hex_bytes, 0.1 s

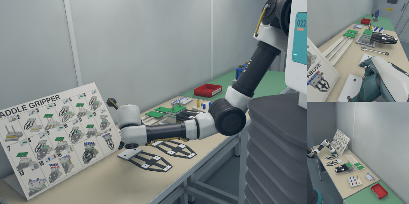R -117 483 948, -38 86 33, 64 -1 76, 72, tips 15 -12 123, 15 106 124, 7 44 74, -10 40 66, -21 39 59. Base. Camera 1394, -2 33 94, 100 7 0

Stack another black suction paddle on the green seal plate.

8047F6809800800800404800800800800800800800800800800800800800800800800800800
